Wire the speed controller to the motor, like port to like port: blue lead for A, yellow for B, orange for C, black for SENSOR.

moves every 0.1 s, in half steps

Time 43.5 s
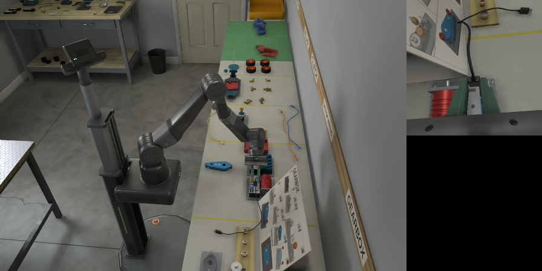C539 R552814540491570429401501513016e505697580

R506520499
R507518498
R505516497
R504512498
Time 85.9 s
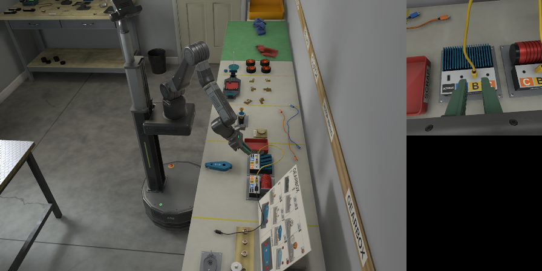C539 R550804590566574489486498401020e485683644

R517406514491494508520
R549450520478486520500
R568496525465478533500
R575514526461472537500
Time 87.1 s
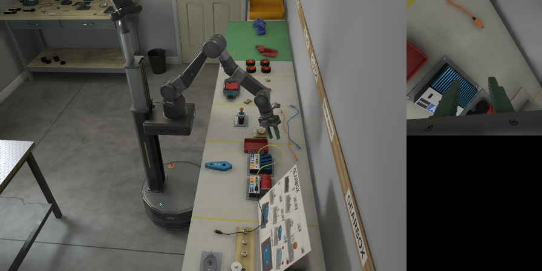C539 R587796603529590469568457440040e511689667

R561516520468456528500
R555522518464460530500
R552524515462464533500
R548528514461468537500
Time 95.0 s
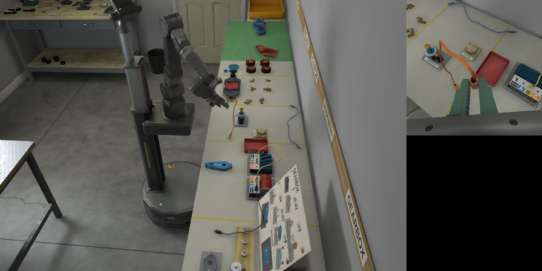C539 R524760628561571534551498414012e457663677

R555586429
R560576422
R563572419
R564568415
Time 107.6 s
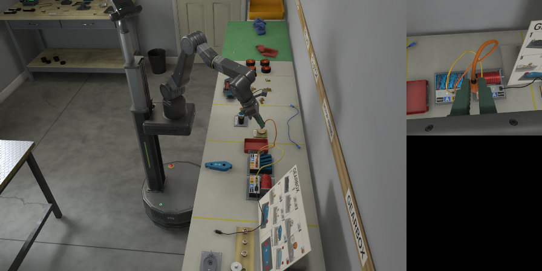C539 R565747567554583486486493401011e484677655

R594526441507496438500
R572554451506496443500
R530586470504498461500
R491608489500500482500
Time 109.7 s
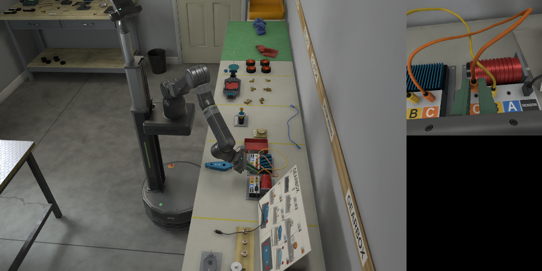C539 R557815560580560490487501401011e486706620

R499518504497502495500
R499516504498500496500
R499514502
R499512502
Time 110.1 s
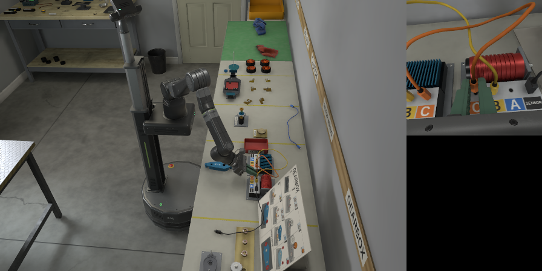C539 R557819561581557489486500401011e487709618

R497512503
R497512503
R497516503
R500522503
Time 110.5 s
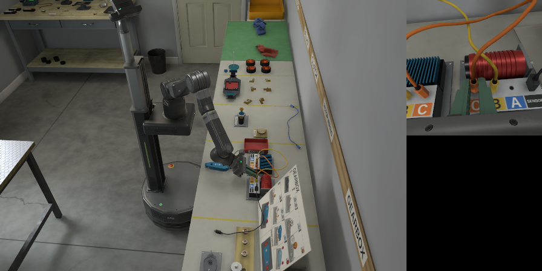C539 R557821561582556488486499401011e487710617

R500526503
R500532503
R500530503
R500532503
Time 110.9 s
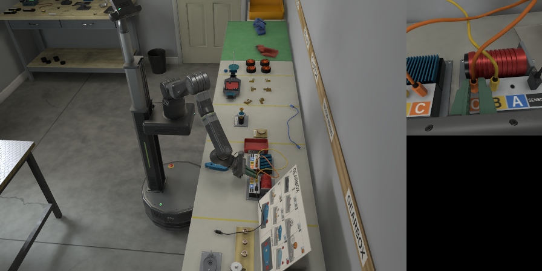C539 R557822561583555489487499401011e487712616

hold
R499532504
hold
hold
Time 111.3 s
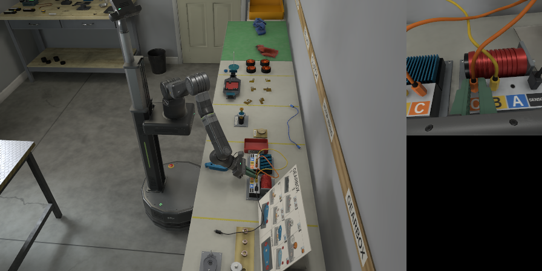C539 R557823561583554488487499401011e487713615

R499520504
R499512504
R499504504
R500500503500500506510
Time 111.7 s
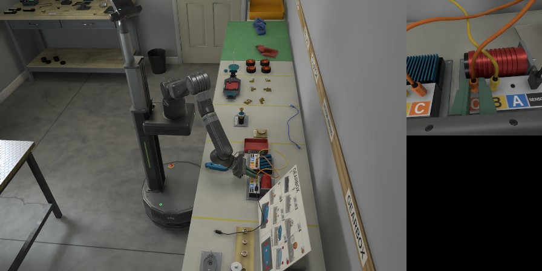C539 R557823561582556489487499401011e487712616

hold
hold
hold
hold
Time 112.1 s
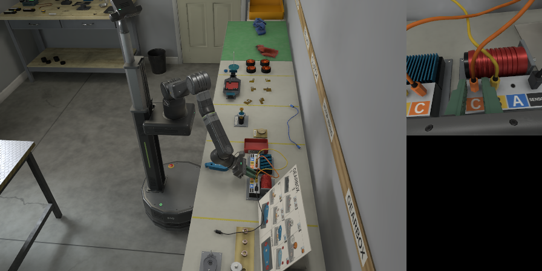C539 R557823561582557489487499401021e487712616

hold
R495494503
R482482506
R465468507
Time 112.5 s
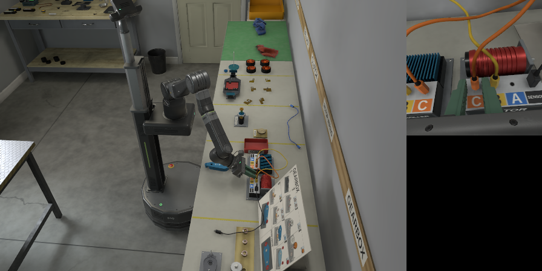C539 R555821561581557489487499401021e486710617

R451454509
R445444509
R447424507
R455402510
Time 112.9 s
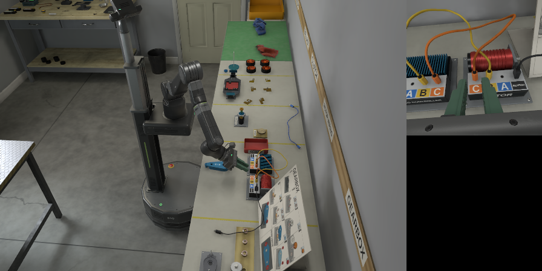C539 R544807562581557488486499401021e478699622

R476388516497500503500
R497390529495498506519
R517428561482492519500
R526474590470486532500
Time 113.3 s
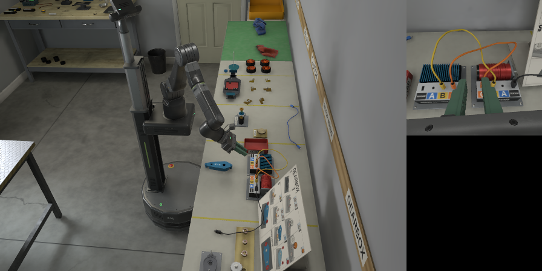C539 R544789572576563486491489401021e475684637

R527498598462480542500
R522502589461476546500
R521502580464472549500
R527500577467468548500
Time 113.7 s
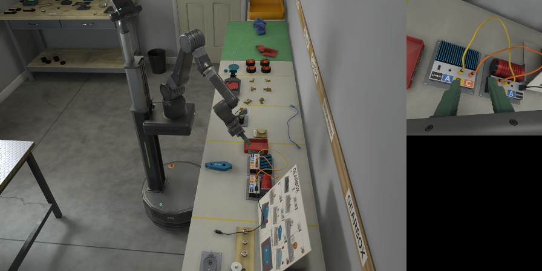C539 R549789590555581479517464408040e481675656

R535500576470464545500
R541502576474458543500
R549506572478452539500
R559508570480448533500
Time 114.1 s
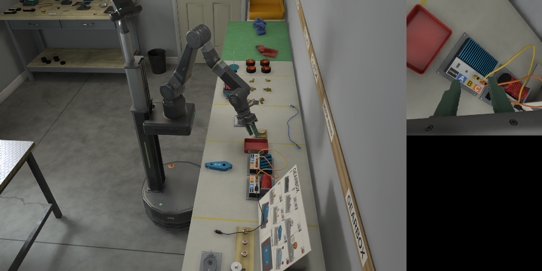C539 R559790606536591478556460428040e489674668

R568510565481442526500
R576510559479440519500
R581512553477440512500
R585514548475442508500
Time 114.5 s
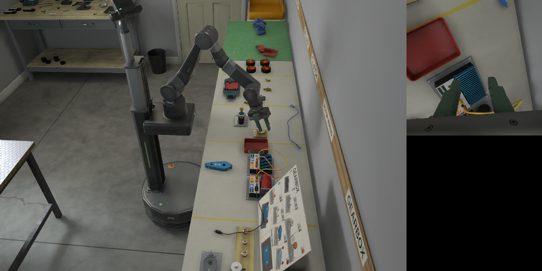C539 R577793618533592477585461466040e499678673

R585518542468444507500
R583520538461448506500
R580524536455452510500
R578530532453458513500
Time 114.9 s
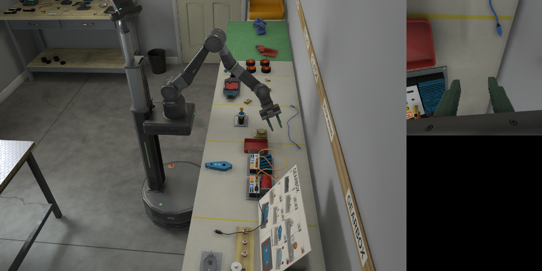C539 R594798626537586464593465512040e511685678

R579536530450462516500
R579540527449466517500
R576544525452472520500
R573546522458478522500
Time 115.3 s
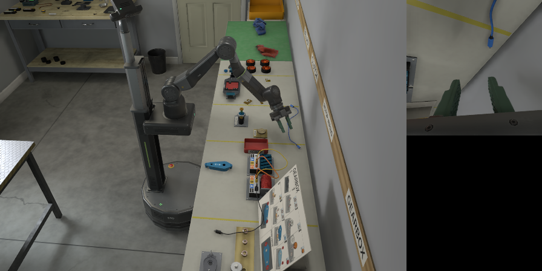C539 R611807632535575444590489542040e525699682

R566544521470484517500
R554538519484492510500
R538528514
R526518509
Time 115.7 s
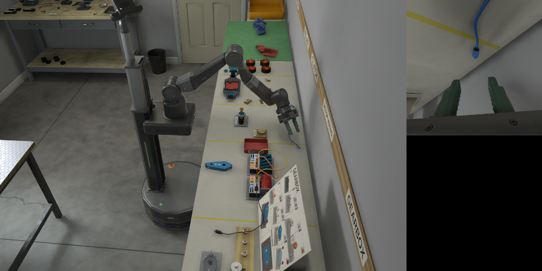C539 R622815635533571438588500547040e536712686

R513508506
hold
hold
hold
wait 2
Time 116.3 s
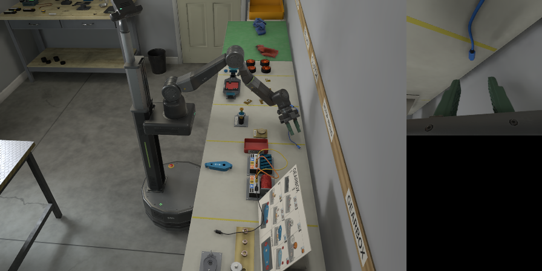C539 R624816636533571438588500548040e537714687

R497500497
hold
hold
hold
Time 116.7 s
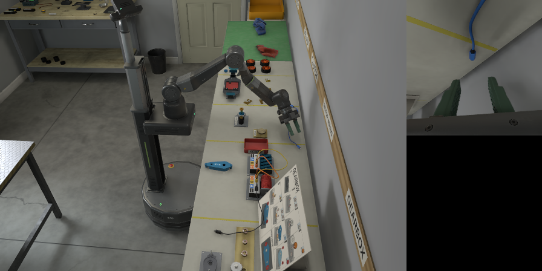C539 R623816635533571438588500548040e537714686

R504514493498504499490
R509532484498508499500
R511550475500512500500
R512554473500512500500
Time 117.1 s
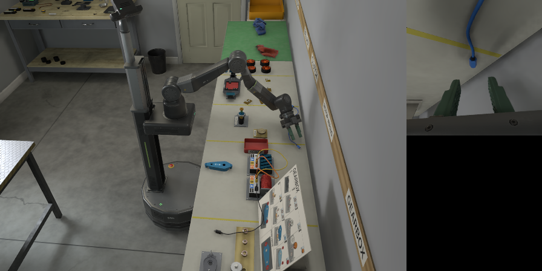C539 R626824631529571436591500542031e540721685

R511554475498510499500
R507548480498506499500
R503536487
R501522493
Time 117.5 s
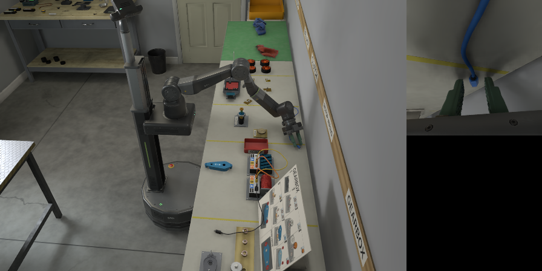C539 R627834628527571435592500538030e545732683

R500510497
hold
R500502500500500500470
hold
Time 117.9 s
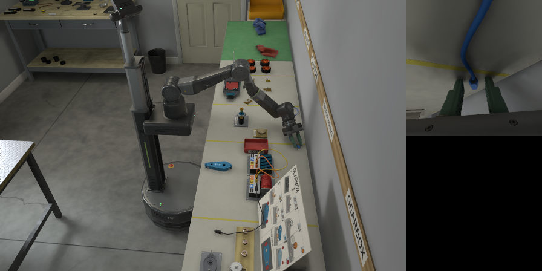C539 R627834627527570434592500538028e545733683

hold
hold
hold
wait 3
R496478499501502498500
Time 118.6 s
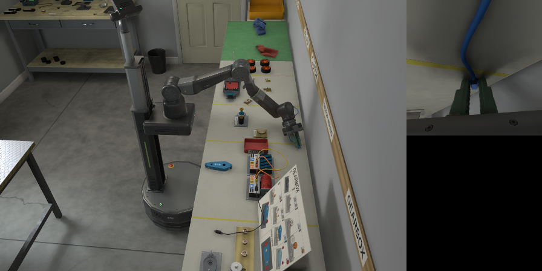C539 R628834627527570434592500538012e545733683

R494456498505504497500
R491434495520510485500
R484430491533518476500
R476434488543524471500
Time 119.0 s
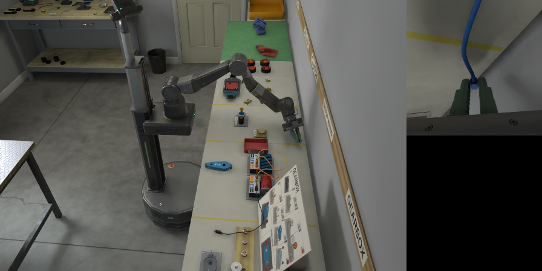C539 R626823626530576442594486530012e540722681

R472444484549528470500
R469452481549534473500
R464456478548538477500
R460460477547542482500
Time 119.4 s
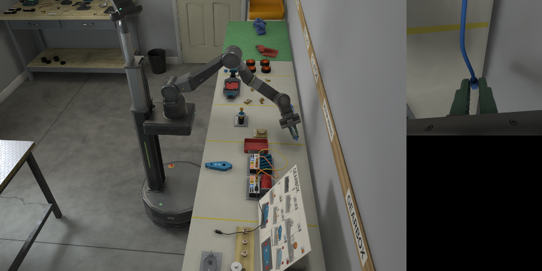C539 R620812622535586463592461498012e531708676

R454464474545546483500
R449468473540550484500
R445470472534552484500
R442472472530554483500
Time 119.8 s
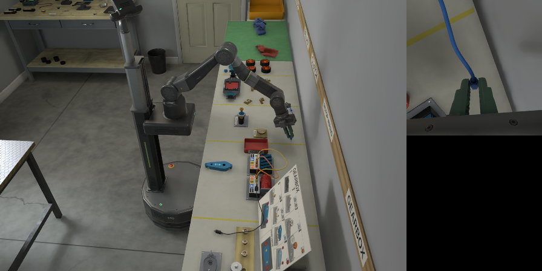C539 R609805616536590477578457454012e523700670

R441476471528556482500
R439480473526556478500
R440482475525554474500
R440484475526552469500
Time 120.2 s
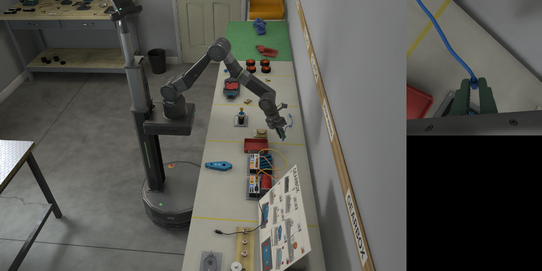C539 R597801610542588479544460420012e514692666

R440486478528548466500
R440488478532542465500
R437490478537538463500
R436494477538532464500
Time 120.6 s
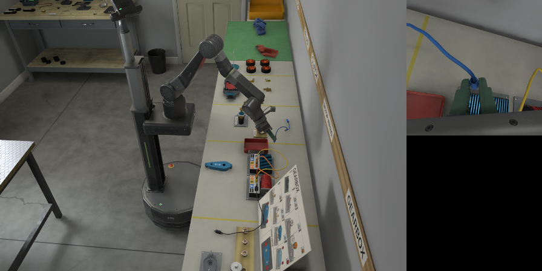C539 R584799605558580483506475403012e503685661

R436498477540528465500
R430510475532520475500
R421528470518510484500
R431546473509502492500
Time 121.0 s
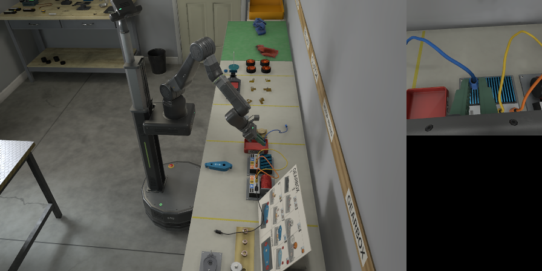C539 R569802598570571489487497401012e493684650

R450554482
R472548492500500500500
R484536497
R493520499
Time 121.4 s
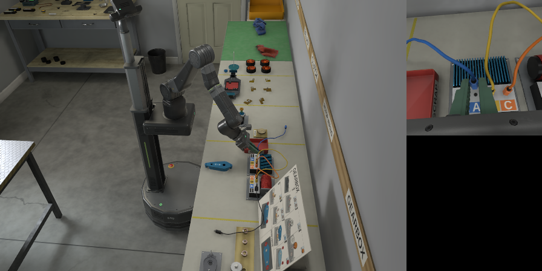C539 R562812595571570490487498401012e492690641

hold
hold
hold
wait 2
R499498504
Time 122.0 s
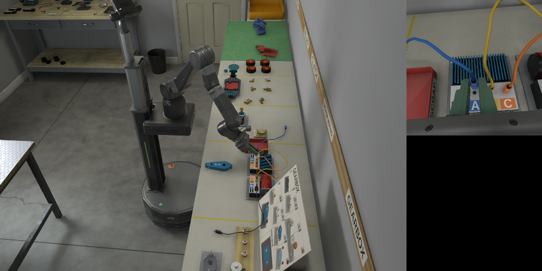C539 R561813595571570490487498401012e493690641

hold
hold
hold
R497508503
R497520503
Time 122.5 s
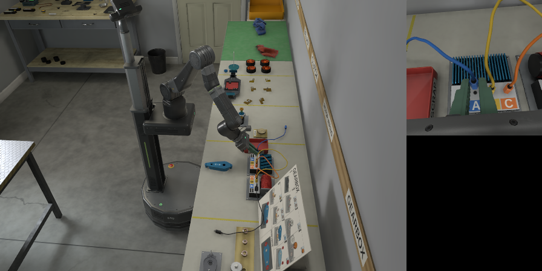C539 R561814595571570490487498401012e493691640

R497524503501502498500
R497520503
R497516503500500500500
R497514503
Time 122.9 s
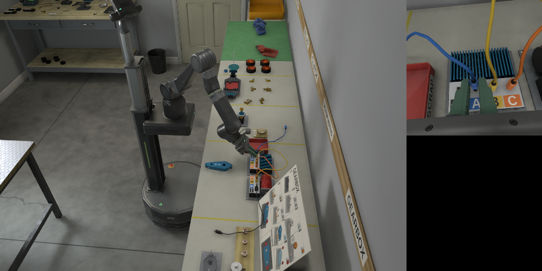C539 R561819596571570490487499401012e494694638

R499512502
R499512502
R499512502
R497514503
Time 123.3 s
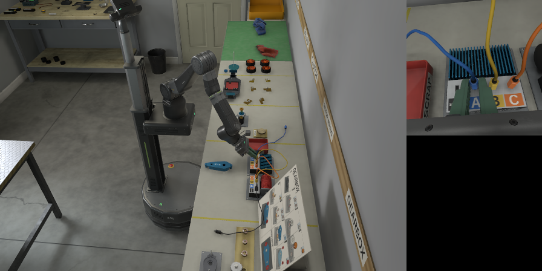C539 R561821595571569490487499401012e495695636

R497522503
R499524502
R500528503
R500528503
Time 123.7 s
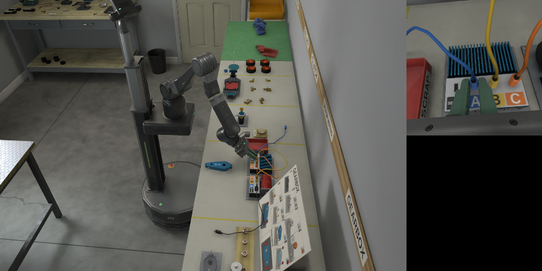C539 R561823595572568490487499401012e495697634

R499528502
R497528503
hold
hold
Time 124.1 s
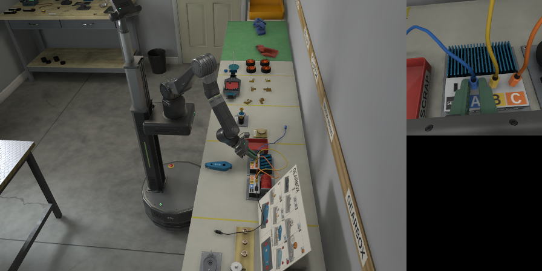C539 R561824595573568490487499401012e495698633

R499516504
R497508503
R497504503
R497500503500500506510
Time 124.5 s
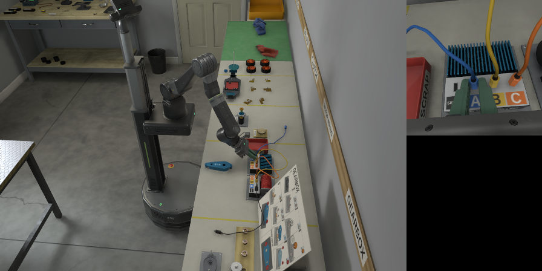C539 R561824595572569490487499401012e495697634

R499498502500500503508
hold
hold
R496496505
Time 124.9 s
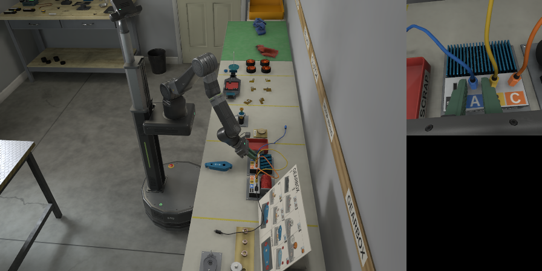C539 R561824595571570490487499401020e496697635

R485482506
R471464507
R460450508
R454440508
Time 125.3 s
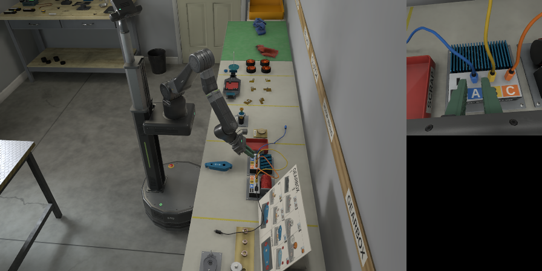C539 R556817596571570490487499401020e491691638

R454422508
R460406511
R484398516503502503500
R513406524509504508520
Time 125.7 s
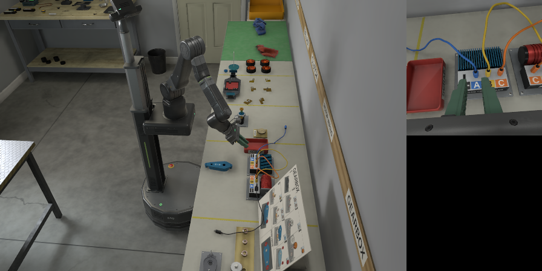C539 R549799598571570490486500401020e481679650

R545454546520514517500
R565506562531524526500
R571530568534530531500
R565530562532536530500
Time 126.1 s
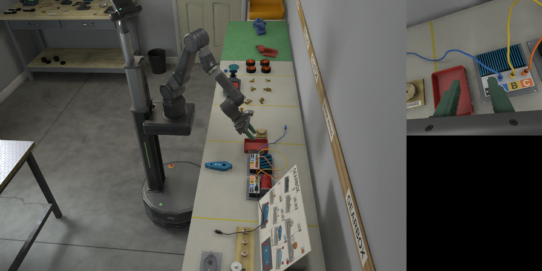C539 R561796610556582496471515406040e488677661

R561528561531544529500
R564528564531550526500
R567528567530552520500
R567526567531554516500
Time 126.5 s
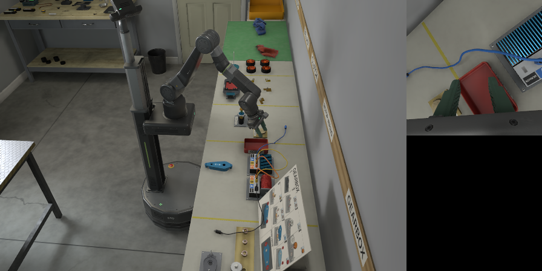C539 R575802623539592500438526426040e502682667

R565524565534554513500
R564522564539550509500
R559522563545544512500
R554518561551540514500
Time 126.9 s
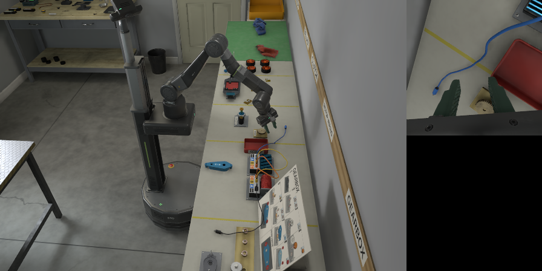C539 R589807637532594513414534463040e513690669

R550516558553534518500
R549514557553528521500
R549514557553524524500
R547512556553522527500
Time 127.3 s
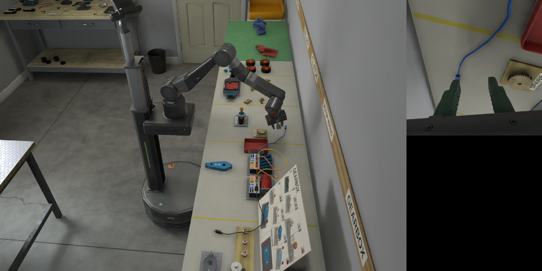C539 R600811649523588542404527496040e523703665

R546512554551520530500
R544510553545516530500
R544512550535512524500
R544512547524508515500
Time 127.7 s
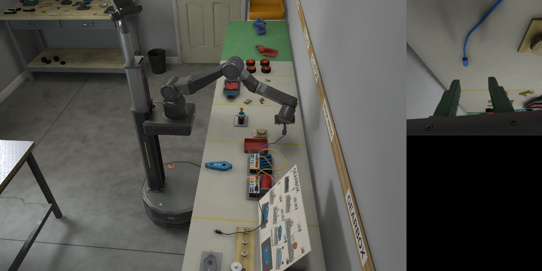C539 R610814660512574566401504513040e534720662

R536510538512504507500
R527508528
R516504516
R506500505501500498500
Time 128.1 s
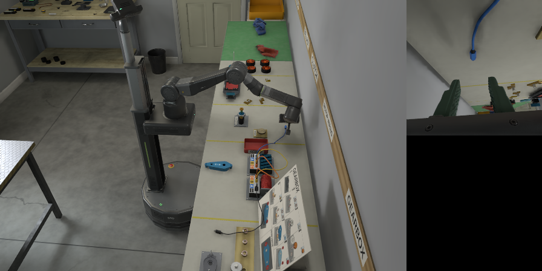C539 R616816666511571570401500515040e538727664

R499498502
hold
R499498502500500500490
R501510508500502500500
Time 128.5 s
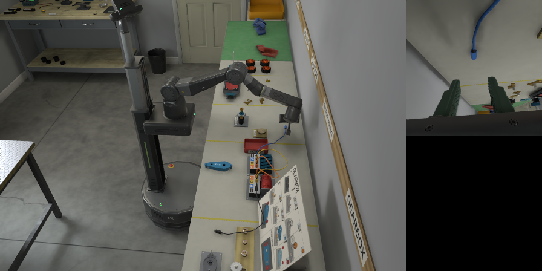C539 R617816666511570570401500515040e538727664

R500528518500504500500
R500544528498506499500
R500554534498506499500
R501556533500506500500
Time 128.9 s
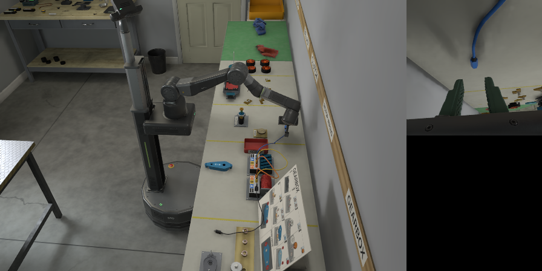C539 R617824671513571570402500518030e540730666

R502552525
R500542518
R500528513
R498514506
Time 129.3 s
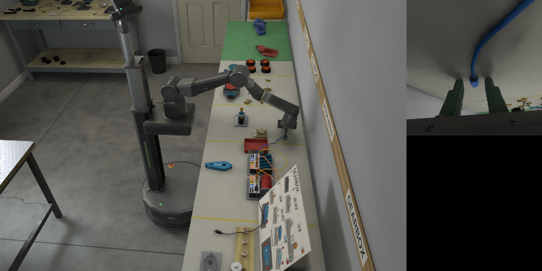C539 R618834675514570570402500520030e542735667

R499504502
hold
R499502502497500500470
hold
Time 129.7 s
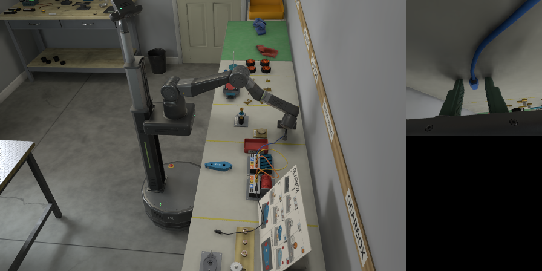C539 R618834675514571569402500520030e542735667

R499502502500500500500
hold
hold
hold
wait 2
